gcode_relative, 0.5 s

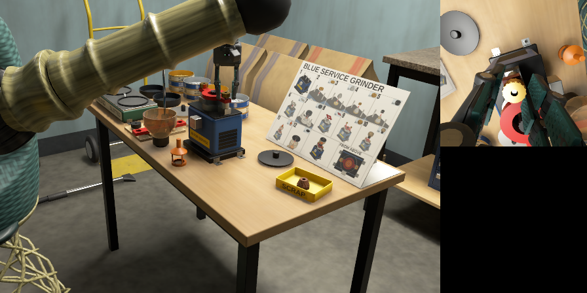R 732 -156 220, 1 0 -100, -73 69 0, 33. Base. Camera -152 -1059 611, 63 66 -41, 73 -68 2

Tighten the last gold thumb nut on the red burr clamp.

G91 G1 X-0.5 Y-0.1 Z0.2 A-0.3 B0.2 C-28.4 S20.4
